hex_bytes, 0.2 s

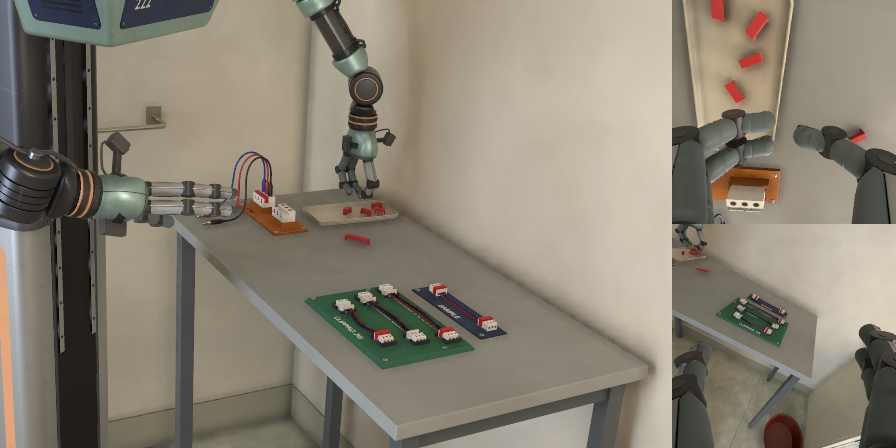R -159 456 1264, 78 29 56, 62 -45 -64, 126, tips 0 -75 146, 12 74 147, -12 74 147. L 86 671 2013, 0 100 0, 51 0 -86, 14, tips 0 16 130, 12 -15 131, -12 -15 131. Base. Camera 736, 2 34 94, 100 -6 0

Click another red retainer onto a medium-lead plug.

80080080080080080000080080080080080080080080080088A66C860805824496E2B800800800800800800800800800800800800
